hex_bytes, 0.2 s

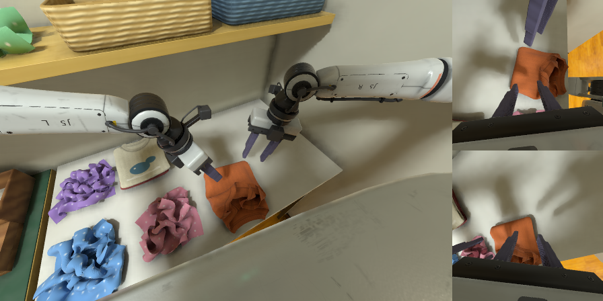R 94 412 300, -23 97 -2, 97 23 -8, 52. L -45 412 239, 34 93 11, 63 -13 -77, 52. Base. Head -20 52. Camera 1312, 0 79 61, 100 0 0

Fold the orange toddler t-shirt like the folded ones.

82B7D68187D77D898E9808307B880D7D17C187A981800800800800800
